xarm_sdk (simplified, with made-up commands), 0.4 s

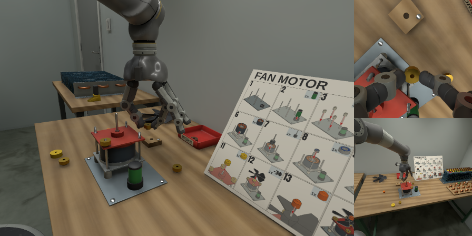R 535 -420 912, 3 -4 -100, 62 -79 5, 18, tips 0 -23 175, 30 105 172, 0 18 178, -30 95 176. Camera 223 -852 1111, 66 67 -33, 73 -69 5
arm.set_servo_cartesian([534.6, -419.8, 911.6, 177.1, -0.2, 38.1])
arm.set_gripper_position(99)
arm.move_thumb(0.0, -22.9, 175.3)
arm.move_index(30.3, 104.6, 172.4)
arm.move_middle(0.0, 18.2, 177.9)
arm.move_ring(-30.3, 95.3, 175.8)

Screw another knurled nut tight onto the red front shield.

arm.set_servo_cartesian([494.6, -377.5, 942.2, 177.5, -0.2, 37.4])
arm.set_gripper_position(15)
arm.move_thumb(0.0, -14.7, 172.4)
arm.move_index(30.3, 108.1, 170.1)
arm.move_middle(0.0, 4.3, 172.2)
arm.move_ring(-30.3, 94.8, 175.9)
